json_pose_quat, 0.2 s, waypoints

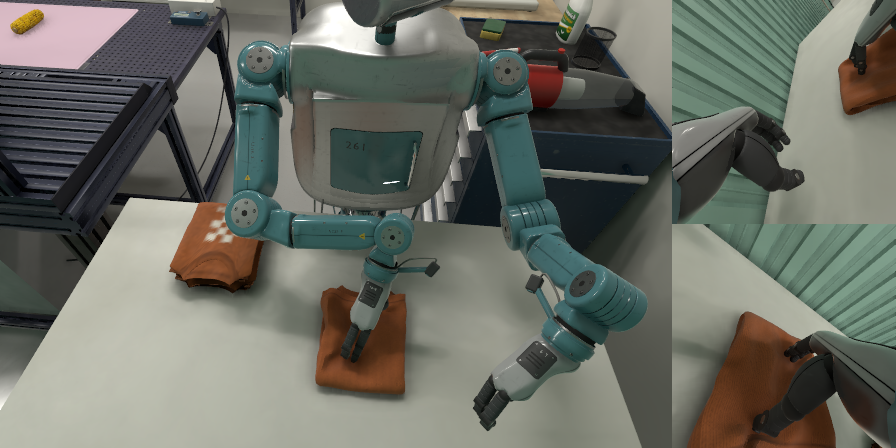R 501 -8 21, 1 -1 -100, 88 -47 1, 96, tips 16 -7 123, 21 106 124, 4 108 126. L 657 186 132, 21 0 -98, -56 82 -12, 42, tips 15 -18 125, 22 -76 125, 4 -75 125. Base. Camera 831 -62 751, -64 -2 -77, -5 100 1
{"right": {"position": [0.501, -0.008, 0.021], "rotation": [0.008, 0.857, 0.515, 0.001], "gripper": 0.096, "thumb": [0.016, -0.007, 0.123], "index": [0.021, 0.106, 0.124], "middle": [0.004, 0.108, 0.126]}, "left": {"position": [0.657, 0.186, 0.132], "rotation": [0.101, -0.297, 0.949, -0.032], "gripper": 0.042, "thumb": [0.015, -0.018, 0.125], "index": [0.022, -0.076, 0.125], "middle": [0.004, -0.075, 0.125]}, "base": [0.000, 0.000, 0.000]}

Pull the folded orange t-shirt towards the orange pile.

{"right": {"position": [0.500, -0.008, 0.019], "rotation": [0.007, 0.856, 0.517, -0.003], "gripper": 0.095, "thumb": [0.016, -0.008, 0.123], "index": [0.021, 0.106, 0.125], "middle": [0.004, 0.104, 0.126]}, "left": {"position": [0.657, 0.187, 0.133], "rotation": [0.101, -0.294, 0.950, -0.033], "thumb": [0.015, -0.018, 0.124]}, "base": [-0.015, -0.006, 0.000]}
